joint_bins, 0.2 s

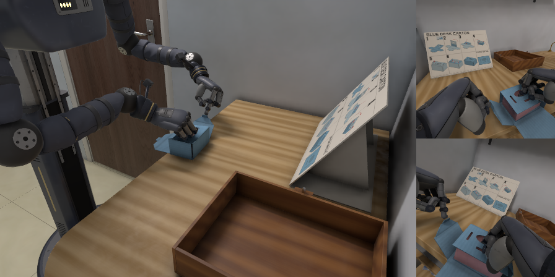R joints 22 17 -86 103 -36 -68 103, 388 87 48, 33 36 -87, 93 -1 35, 0, tips 21 44 80, 18 46 124, 7 44 74, -10 40 66, -22 39 60. L joints -23 32 2 111 76 -41 -14, 394 212 75, 6 -61 -79, -96 17 -20, 0, tips 21 -44 80, 17 -48 124, 6 -43 74, -10 -40 66, -22 -39 60. Torso joints 781. Base. Camera 698 -604 478, -30 81 -51, 94 34 0

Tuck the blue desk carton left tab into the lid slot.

128 128 128 128 128 128 128 0 128 128 128 127 129 129 128 128 128 128 128 128 128 128 128 129 126 126 120 134 130 118 0 128 128 128 128 128 128 128 128 128 128 128 128 128 128 128 128 128 128 128
